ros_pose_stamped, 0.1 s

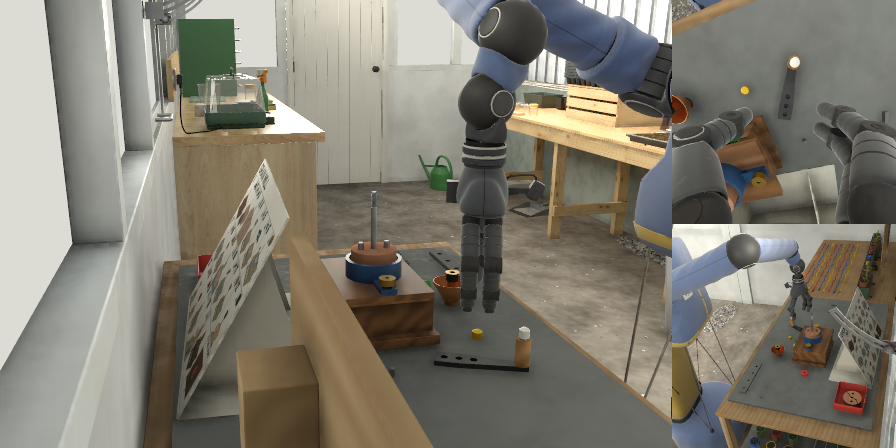R 696 89 140, -1 -1 -100, 49 87 -1, 84, tips 0 -54 176, 15 52 178, -15 53 178. Base. Camera 1203 888 487, -33 -91 -27, -94 34 -1
pose: {position: {x: 0.6955, y: 0.0893, z: 0.1395}, orientation: {x: -0.251, y: -0.968, z: 0.004, w: 0.002}}
gripper: {position: 0.0835}
thumb: {thumb_x: 0.0000, thumb_y: -0.0536, thumb_z: 0.1765}
index: {index_x: 0.0152, index_y: 0.0524, index_z: 0.1783}
middle: {middle_x: -0.0152, middle_y: 0.0525, middle_z: 0.1780}
base: {forward: 0.0000, left: 0.0000, turn_left: 0.000}

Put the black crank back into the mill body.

pose: {position: {x: 0.6884, y: 0.1066, z: 0.0942}, orientation: {x: -0.272, y: -0.962, z: -0.001, w: 0.000}}
gripper: {position: 0.0833}
thumb: {thumb_x: 0.0000, thumb_y: -0.0536, thumb_z: 0.1764}
index: {index_x: 0.0152, index_y: 0.0517, index_z: 0.1784}
middle: {middle_x: -0.0152, middle_y: 0.0524, middle_z: 0.1781}
